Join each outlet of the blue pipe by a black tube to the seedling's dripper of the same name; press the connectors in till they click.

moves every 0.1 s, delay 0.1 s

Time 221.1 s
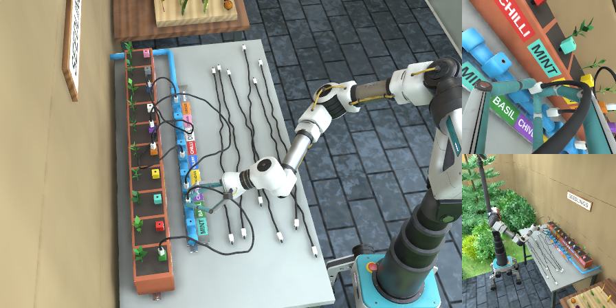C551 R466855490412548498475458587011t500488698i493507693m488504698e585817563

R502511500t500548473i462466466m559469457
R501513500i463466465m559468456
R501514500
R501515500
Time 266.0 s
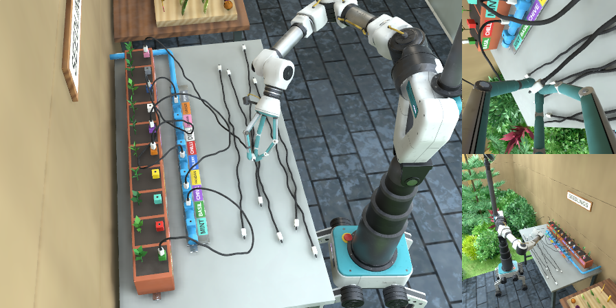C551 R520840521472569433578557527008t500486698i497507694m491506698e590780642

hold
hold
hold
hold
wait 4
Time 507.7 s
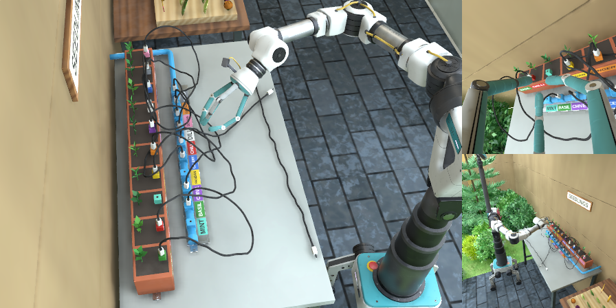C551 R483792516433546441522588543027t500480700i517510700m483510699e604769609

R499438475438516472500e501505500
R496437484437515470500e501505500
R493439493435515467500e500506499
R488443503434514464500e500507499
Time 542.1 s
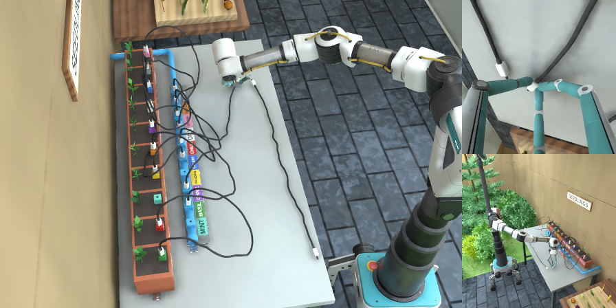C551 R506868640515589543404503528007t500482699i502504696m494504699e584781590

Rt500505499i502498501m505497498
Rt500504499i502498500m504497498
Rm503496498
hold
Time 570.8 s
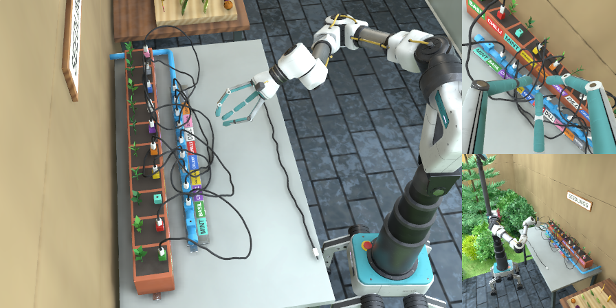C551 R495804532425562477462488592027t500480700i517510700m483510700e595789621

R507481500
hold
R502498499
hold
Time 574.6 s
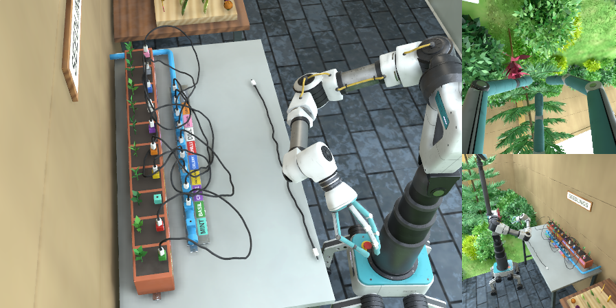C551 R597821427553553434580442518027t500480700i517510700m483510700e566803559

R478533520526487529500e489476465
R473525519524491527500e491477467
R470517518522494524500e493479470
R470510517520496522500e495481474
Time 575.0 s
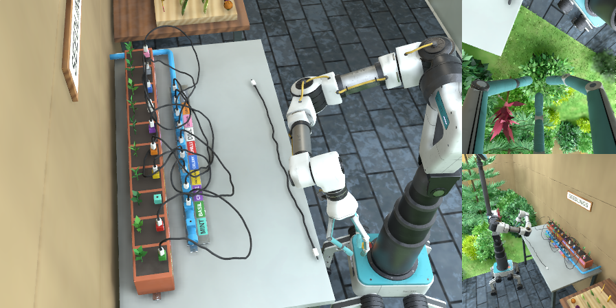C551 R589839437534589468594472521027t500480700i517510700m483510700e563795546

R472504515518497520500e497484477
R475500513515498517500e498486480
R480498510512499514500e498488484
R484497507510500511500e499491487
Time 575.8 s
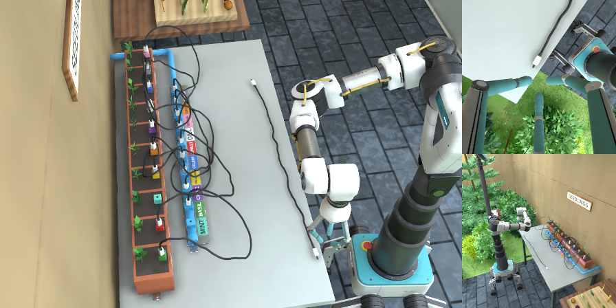C551 R572842447501600499598499520027t500480700i517510700m483510700e561786534

R501500499
hold
hold
hold
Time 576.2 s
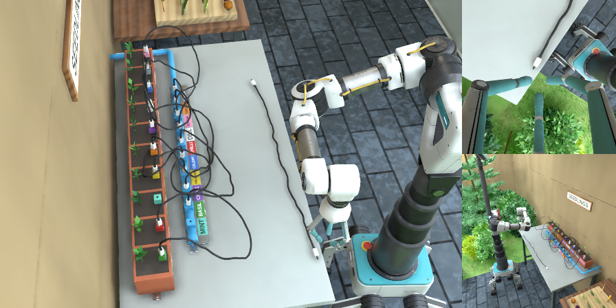C551 R571842448500600500598500520027t500480700i517510700m483510700e561786534

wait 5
R500500499500499500500
hold
hold
R500500499
hold
hold
hold
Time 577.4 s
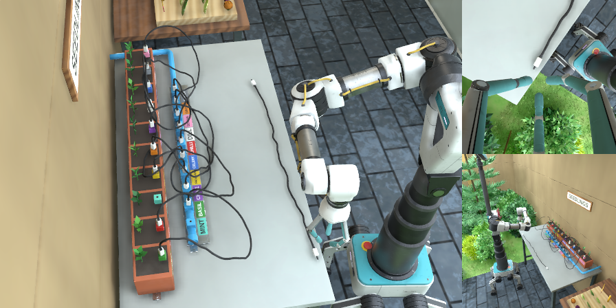C551 R571842447500600500598500521027t500480700i517510700m483510700e561786534

Re498496501
hold
hold
hold
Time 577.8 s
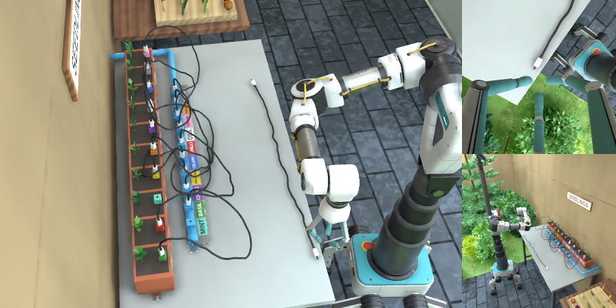C551 R571842447500600500598500521027t500480700i517510700m483510700e560785534

hold
hold
R502500499500499500500
Re502506500
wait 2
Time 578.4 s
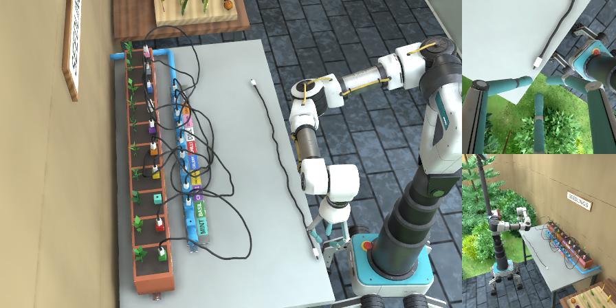C551 R571842447500600500598500522027t500480700i517510700m483510700e560785534

hold
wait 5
Re499496500
hold
hold
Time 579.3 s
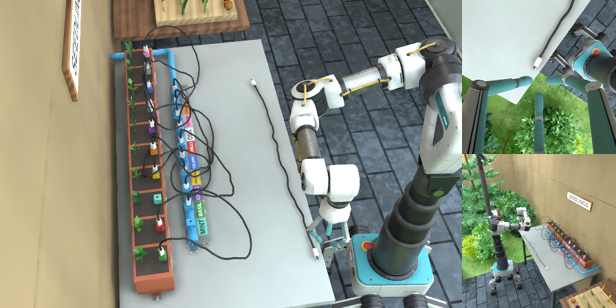C551 R571842447500600500598500522027t500480700i517510700m483510700e561786534

hold
R500506500e498494503
R499513502e496489507
R497524503
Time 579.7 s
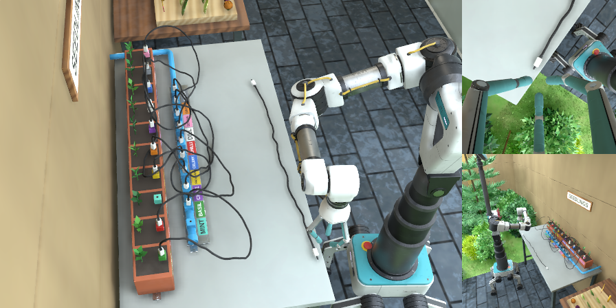C551 R571843447500600500598500522027t500480700i517510700m483510700e560785534

R496531504
R496535505
R495536506
R496535505
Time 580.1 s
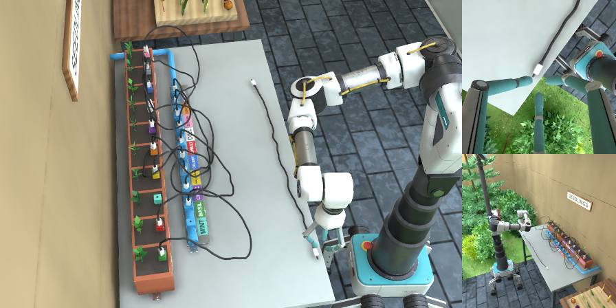C551 R569854449500600500598500522027t500480700i517510700m483510700e560786537

R496534504
R498529502
R499525501
R500518500
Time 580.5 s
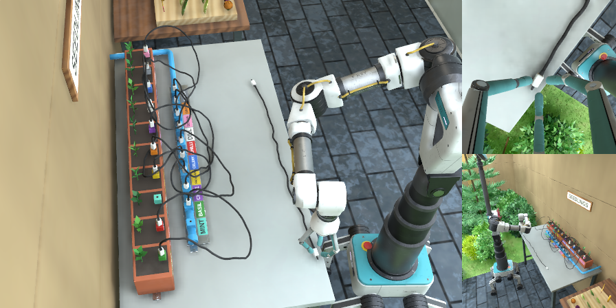C551 R568865451500600500598500522027t500480700i517510700m483510700e562791540

R501513500
hold
hold
hold
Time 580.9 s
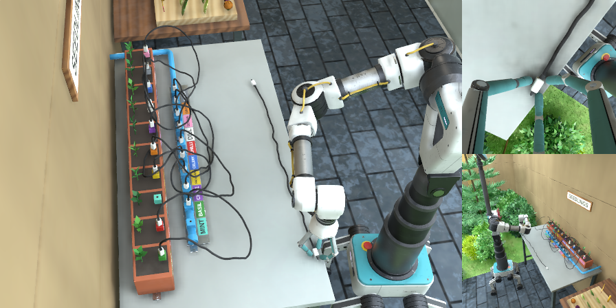C551 R568869451500600500598500522027t500480700i517510700m483509700e562794540

Rm499501500
R500500499t500503500i497498500m503499500
Rt500505500i496497500m505498500
Rt500505500i496497500
Rt500505500i496497500m504497500
Rt500507498i491495497m508494497
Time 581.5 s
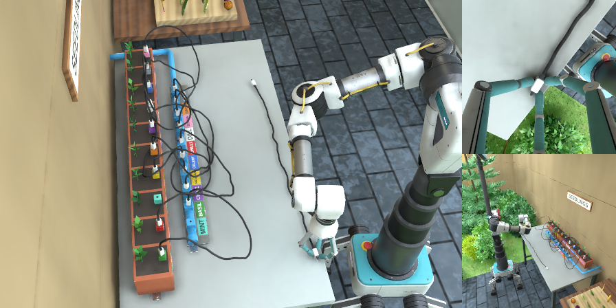C551 R568869451500600500598500522020t500484700i514508700m487509700e562794540

Rt500520492i476486489m524485489
Rt500532484i464478479m537477478
Rt500535483i467477478m534476477
Rt500533485m532476479
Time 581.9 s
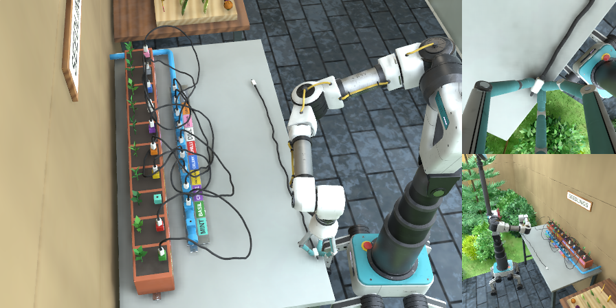C551 R568869451500600500598500522007t500487698i504508696m497508697e563794540

Ri468476480
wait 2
R501500500499500500500
R501500501493499499500
R500501503486497497500
R499501505481494497500
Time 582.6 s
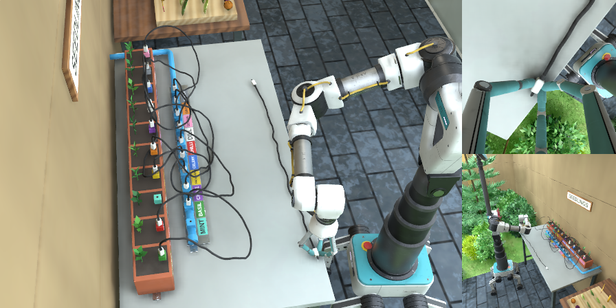C551 R568869451500600499598500522007t500487698i504508696m497508697e563794542

R500502506478491497500
R500503506478486499500
R500504505477483501500
R500505505477479504500
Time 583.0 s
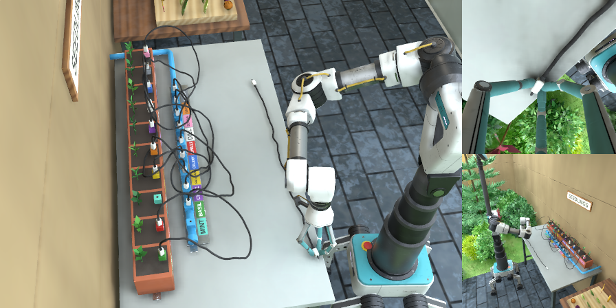C551 R568870451506596474595503532007t500487698i503508696m496507697e565800559

R499506504476476506500
R499507504476473510500i470476480
R499506503475471514500
R500507504474468519500
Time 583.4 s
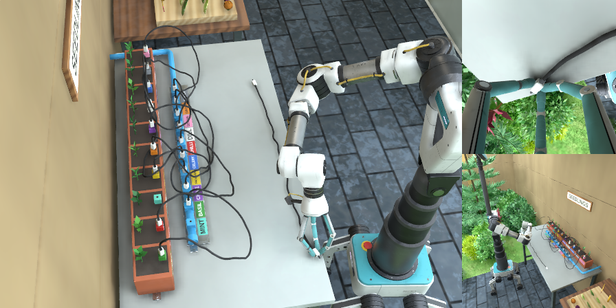C551 R568870451511586450582521553007t500487698i501508695m495507697e572807576

R500508503474469521500
R499506502482478516500
R500502500490489509500i476476482m537478478
R500491498i481477485
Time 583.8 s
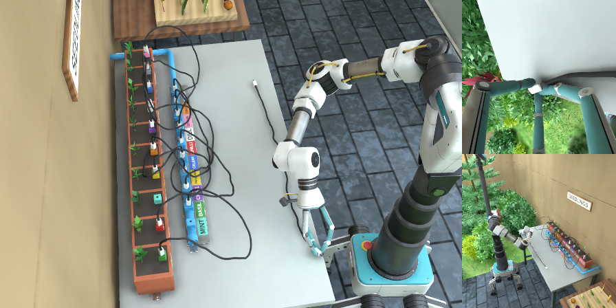C551 R568870452515571431552553567010t500487698i494507694m490504698e582814587

R500480497m540479477
R501470497i479477484m539479478
R501469498
R502479499
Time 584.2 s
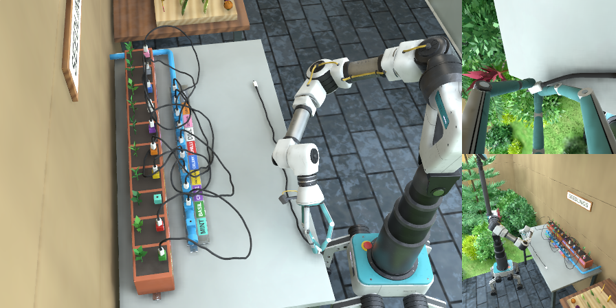C551 R567866452515569430549557566009t500487698i495507694m490504698e581813588

R501489499
hold
hold
hold
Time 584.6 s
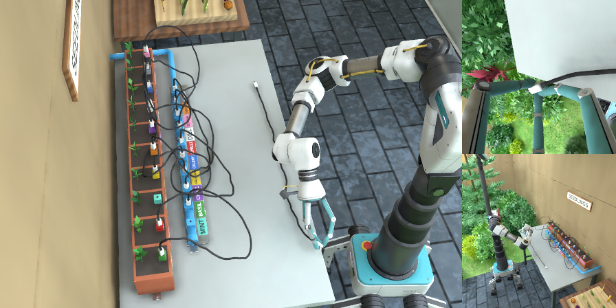C551 R567859452515569430549557566010t500487698i495507693m490504698e580811588

R499494500502499502500
R496486500503499504500t500532486m539478477
R492472501506499507500
R488461501509498509500
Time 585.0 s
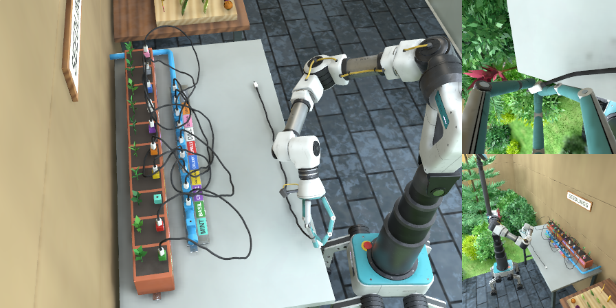C551 R566856452514571431546557568010t500487698i495507693m490504698e579809588

R484449502512498512500
R481442502514497515500
R480437502515497516500
R480436503515497516500
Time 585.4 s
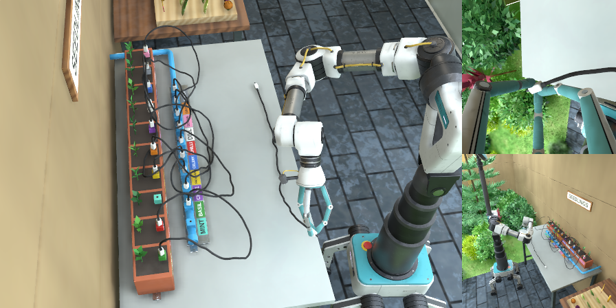C551 R560839454504581442536553577010t500487698i495507693m490504698e569795584

R479437503516497516500
R476441504516497517500
R469450505516497517500
R460462507516497518500
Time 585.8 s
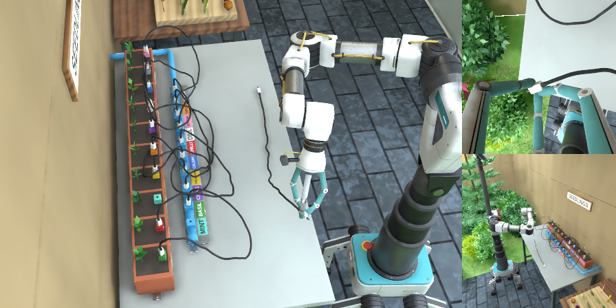C551 R552820456491589456525545586010t500487698i495507693m490504698e560772575

R449477510516496518500e496457484
R440489513517496518500e497467484
R433498515517497519500e498475485
R431503516518497519500e498482484
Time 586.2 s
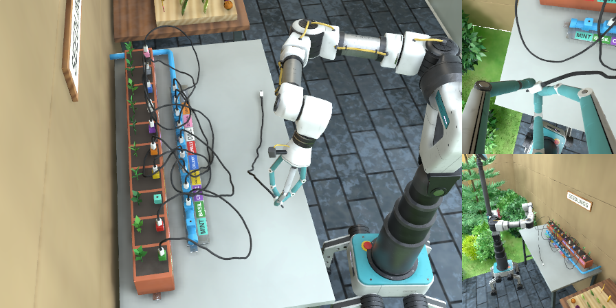C551 R530810461470592475511529595010t500487698i495507693m490504698e558756568

R429503516517497520500e499484485
R430504516517496520500t500531486m539477476e499487483
R430504516517496520500e499490482
R431506516517496520500e499492481
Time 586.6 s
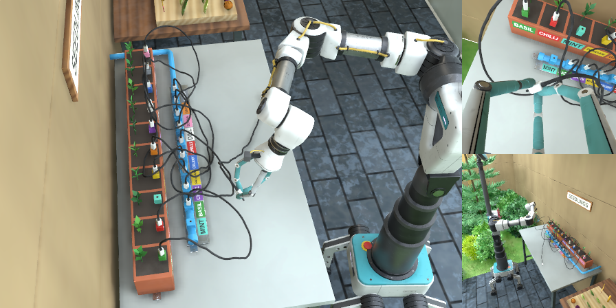C551 R507811467452587490503513599010t500487698i494507693m490504698e557750562

R431505516517497520500e499495481
R431506516517496519500
R432506516517496519500
R433509516517496519500
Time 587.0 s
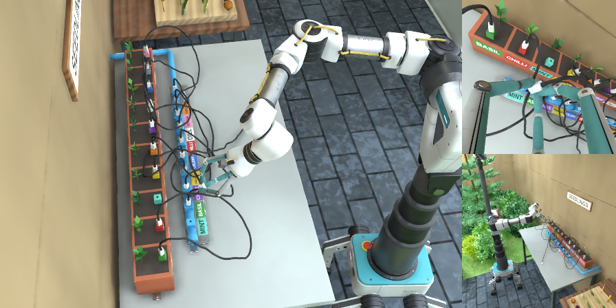C551 R480812474434575505498492600010t500487698i494507693m490504698e557748555

R439511514515497518500
R446514512514497517500
R458520509512497515500
R468525506511497512500
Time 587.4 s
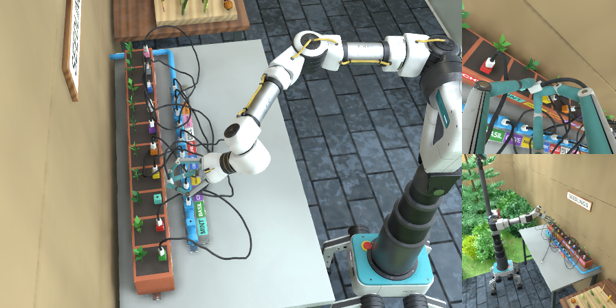C551 R454815481418555515498471596010t500487698i494507693m490504698e557751547

R479527504508498510500
R486525502507498508500t500534485i478477483m540479477
R492520500505499506500
R495514500503499504500e500509488
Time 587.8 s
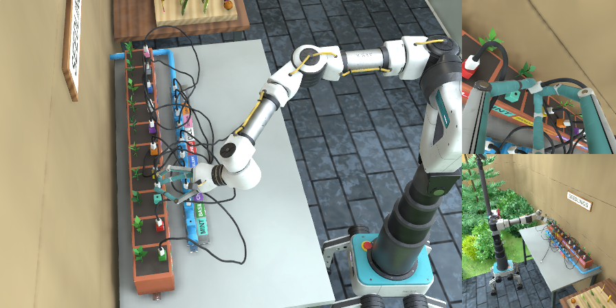C551 R446824483412543518500461592010t500487698i494507693m490504698e557758540

R498507499
R500502499501500501500
hold
hold
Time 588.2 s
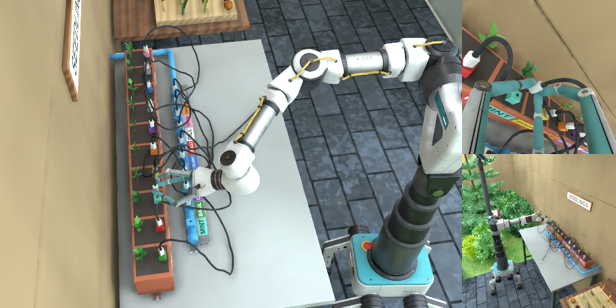C551 R444826483410540518500459591010t500487698i494507693m490504698e557760538

hold
hold
hold
hold
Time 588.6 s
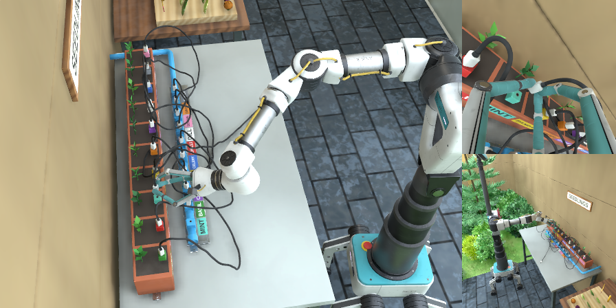C551 R445826483410541518500459591010t500487698i494507693m490504698e557760537

hold
hold
hold
hold
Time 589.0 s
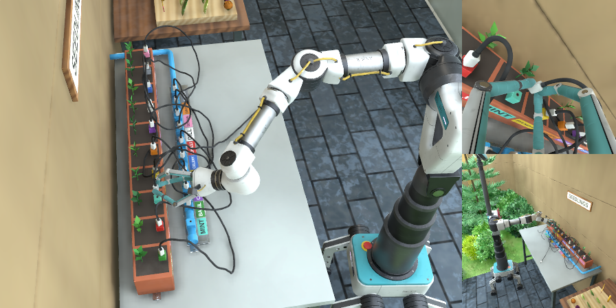C551 R445826483410541518500459591010t500487698i494507693m490504698e557760537

hold
hold
hold
R500507499501500501500
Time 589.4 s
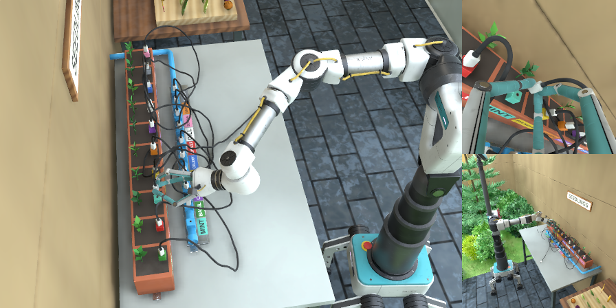C551 R445826483410541518500459591010t500487698i494507693m490504698e557760537

R500514499502500501500e501510489
R500518499502500501500e502508487
R501514499e502503487
R501509499e501505491
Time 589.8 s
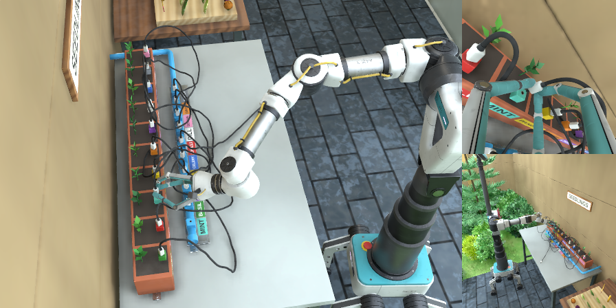C551 R444831483410539519501458591010t500487698i494507693m490504698e557762535

R501507500e501505495
R501507500
R501506499
R502507499
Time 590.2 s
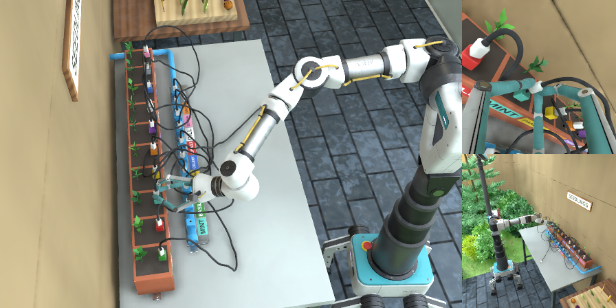C551 R444834483410539519501458591009t500487698i495507693m490505698e557762533

R501508499
R501508499
hold
hold
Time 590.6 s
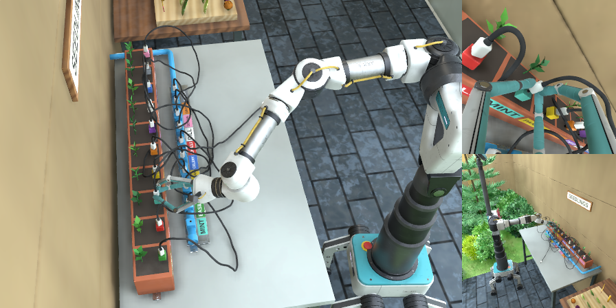C551 R444834483410539519501458591009t500488698i495508694m490505698e558763533

hold
R501507500500500502500t500545476i464468469m553470462
R502510499500500503500t500548473i461466465m556468458
R502512499t500548473i460466465m557468457
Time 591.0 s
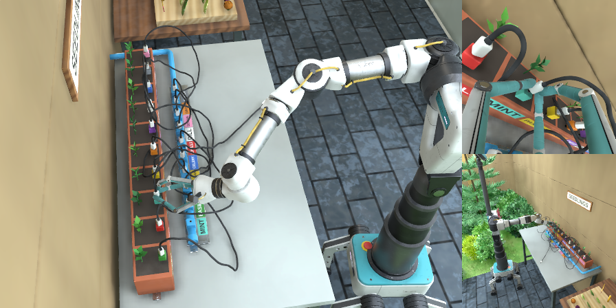C551 R444835483410538519501458591009t500488697i495508693m490505698e558764532

R502513500
R501514500
R501515500
R501517500500501499500
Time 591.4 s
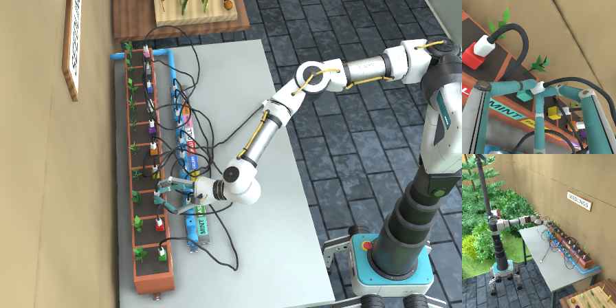C551 R444836483408535519502458591009t500490696i494510693m491507697e558765532

R501518501
hold
R501514501
hold
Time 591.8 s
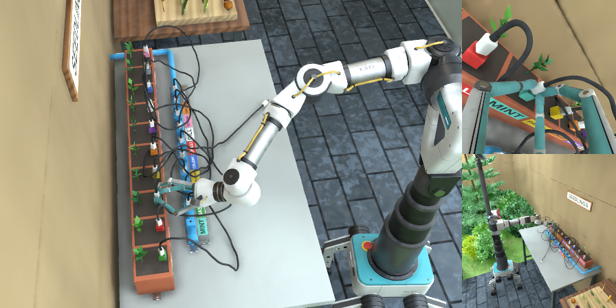C551 R444837483408535519503458591009t500490696i495510693m491507697e558766531

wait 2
R501506500t500542479i465466470m552468463
R500500499t500539481i468468474m549470467
R500497499t500536483i471470476m546472470
R500496499t500535484i473471478m545473472
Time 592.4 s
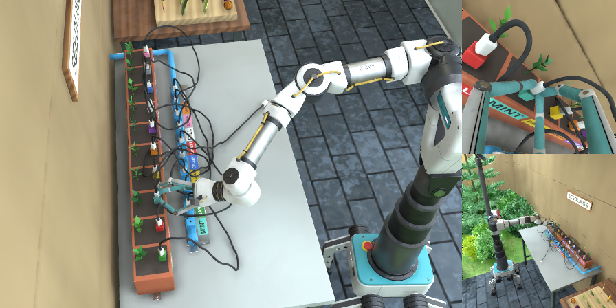C551 R444837483409536519503458591010t500490696i494510694m491507698e558766531

Rt500534485i474472480m544474473
Rt500533485i475473481m543475474
Ri476473481m542475474
Rt500533486i477474482m542476475
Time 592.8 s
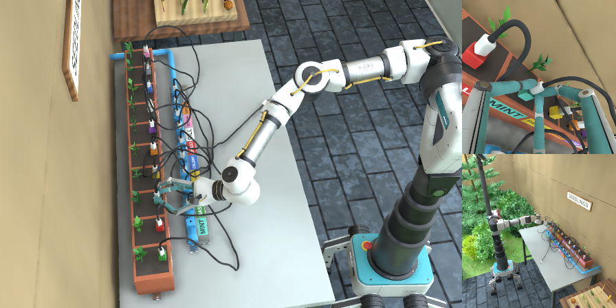C551 R444836483409537519503459591010t500489697i494509694m490506698e558765531

hold
R500497499t500532486i477476482m541476476
Rt500522491i486482490m530482484
Rt500503499i507494501m508495496
Rt500490502i523503505m492504501
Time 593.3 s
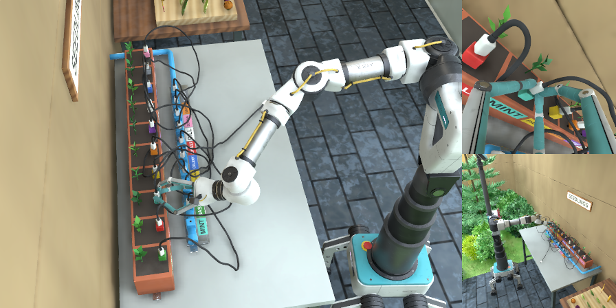C551 R444836483409537519503458591011t500488697i494510694m489506698e558765531

Rt500488503i525504506m490506502
Rt500488503i523502505m488506502
Rt500492501i515499502m495503500
Ri514498502m499500500
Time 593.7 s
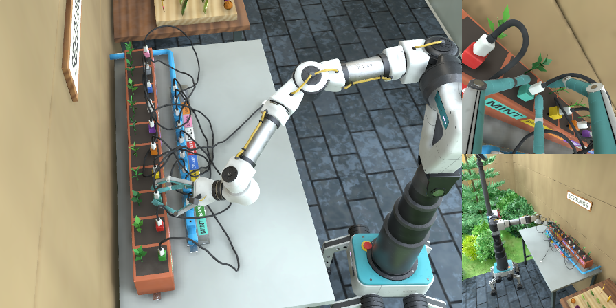C551 R444836483409537519503458591034t500475700i515514699m478512700e558765531

R501498499499500501500t500499500i512498502m501499500
R501498499493502502500i511499501
R502497499486505503500t500501500i509499501m501500500
R502496499481508504500t500502500e500500499
